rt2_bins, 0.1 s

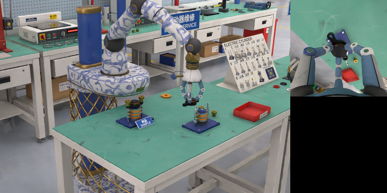R 585 30 155, 0 0 -100, -50 86 0, 36, tips 0 -24 146, 22 13 146, -24 14 146. Base. Camera 1773 -1375 848, -68 64 -35, 68 73 1

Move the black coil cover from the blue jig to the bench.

0 124 110 122 128 128 128 218 128 128 128 128 128 128 128 128 128 128 128 128
